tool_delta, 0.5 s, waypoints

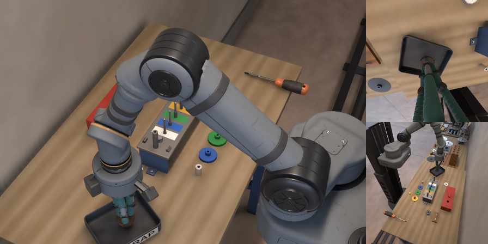R -132 1003 619, 0 100 0, -8 0 100, 11. Base. Camera 1059, 0 74 67, 100 0 0

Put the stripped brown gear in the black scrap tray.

R500502530500500500513 B500500500
